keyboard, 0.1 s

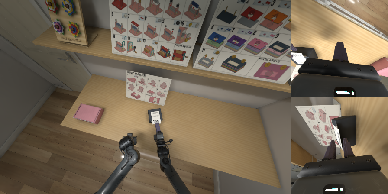R 101 861 160, -11 26 96, 3 97 -25, 26. L -108 828 56, 1 98 19, -100 1 1, 0. Base. Head 0 63. Camera 946, 0 89 45, 100 0 0

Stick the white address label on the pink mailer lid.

R> f1 w6
